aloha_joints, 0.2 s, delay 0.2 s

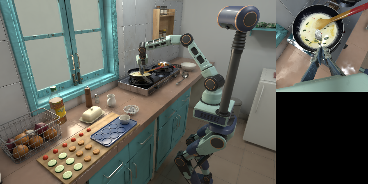R joints 15 39 31 73 -49 66 -108, 683 -70 213, 26 -38 -89, -72 -69 8, 6. Torso joints 320. Base. Camera -195 1278 750, 51 -75 -42, -83 -57 0
[0.259, 0.685, 0.540, 1.278, -0.847, 1.160, -1.892, 0.04, 0.320, 0.000, 0.000, 0.000]

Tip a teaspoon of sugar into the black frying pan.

[0.305, 0.696, 0.574, 1.245, -0.779, 1.160, -1.938, 0.00, 0.320, 0.000, 0.000, 0.000]
